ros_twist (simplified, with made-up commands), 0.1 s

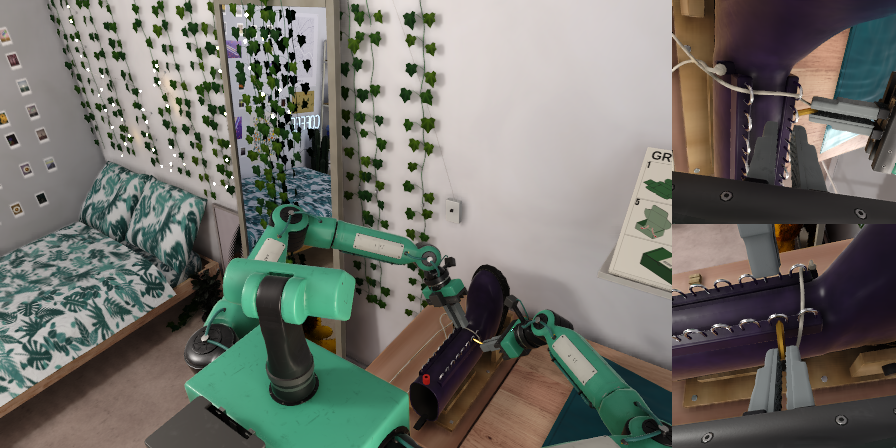R 662 -65 895, 0 74 -67, 100 0 0, 6. L 662 13 937, -1 -52 -85, -6 -85 52, 13. Base. Camera -308 -469 1903, 63 58 -51, 63 -77 -10

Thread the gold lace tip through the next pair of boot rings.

right_twist: {linear: {x: 0.001, y: 0.048, z: 0.003}, angular: {x: 0.00, y: 0.00, z: 0.00}}
right_gripper: {position: 0.000}
left_twist: {linear: {x: 0.000, y: 0.000, z: 0.000}, angular: {x: -0.03, y: -1.06, z: -1.74}}
left_gripper: {position: 0.013}
cmd_vel: {linear: {x: 0.000, y: 0.000}, angular: {z: 0.00}}
